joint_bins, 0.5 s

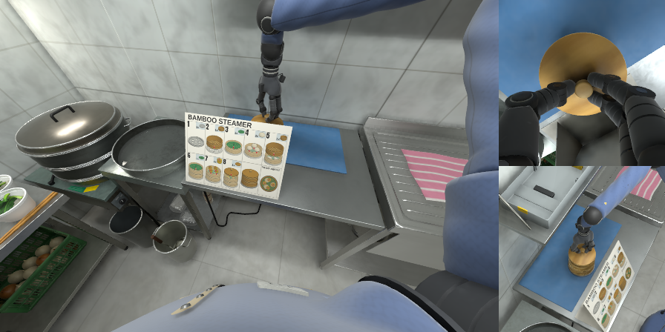R joints 120 25 -119 96 -72 24 -56, 810 -128 195, 1 -1 -100, -83 -55 0, 16, tips 0 -20 176, 15 18 178, -15 20 178. Torso joints 666. Base. Camera 135 -9 619, 66 -3 -75, -5 -100 0

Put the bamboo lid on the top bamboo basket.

125 127 127 129 128 124 130 2 128 128 128 128 128 128 128 128 128 128 128 128 128
